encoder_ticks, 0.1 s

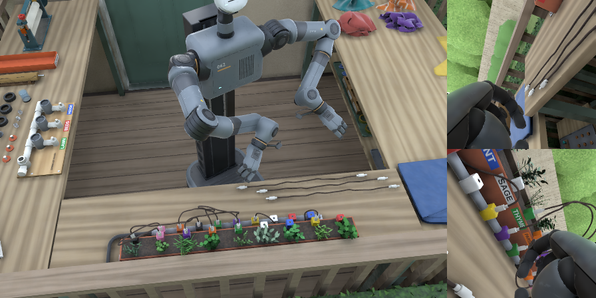R joints 90 35 -113 123 68 -112 138, 422 -149 96, -18 -55 -81, 80 -57 21, 4, tips 18 32 107, 25 61 109, 6 44 74, -13 40 66. L joints -1 79 -46 135 -15 -76 68, 447 336 97, 20 54 -82, -98 5 -20, 5, tips 17 -31 107, 25 -62 109, 6 -44 75, -13 -40 67. Torso joints 732. Base. Camera 1157 -603 1412, -54 28 -80, 49 87 -3
3078,2447,759,3447,2826,770,3614,4,18,32,107,25,61,109,6,44,74,-13,40,66,2035,2944,1527,3582,1882,1189,2816,5,17,-31,107,25,-62,109,6,-44,75,-13,-40,67,732,0,0,2048

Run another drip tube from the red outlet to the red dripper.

3075,2418,727,3419,2822,801,3626,4,18,31,107,25,62,109,6,44,75,-13,40,67,2120,2866,1502,3482,1907,1215,2772,5,17,-31,107,25,-62,108,6,-44,75,-13,-40,67,741,0,0,2048
